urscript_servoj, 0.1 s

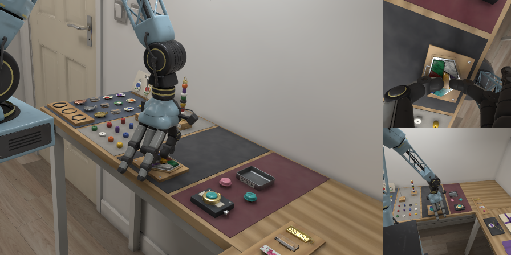R joints -2 28 -50 137 39 30 92, 372 -301 31, -2 -3 -100, -99 -13 3, 8, tips 0 -18 158, 30 116 164, 0 13 160, -30 118 163. Torso joints 453. Base. Camera -342 -931 539, 74 55 -39, 63 -77 9
servoj([-0.0276, 0.4803, -0.8797, 2.3855, 0.6836, 0.5312, 1.6121])
rq_move(241)
set_thumb([0.000, -0.018, 0.158])
set_index([0.030, 0.116, 0.164])
set_middle([0.000, 0.013, 0.160])
set_ring([-0.030, 0.118, 0.163])
set_torso([0.453])
set_base([0.000, 0.000, 0.0000])

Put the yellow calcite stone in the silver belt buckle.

servoj([-0.0191, 0.4839, -0.8710, 2.3877, 0.6915, 0.5251, 1.6039])
rq_move(246)
set_thumb([0.000, -0.018, 0.157])
set_middle([0.000, 0.011, 0.160])
set_ring([-0.030, 0.120, 0.162])
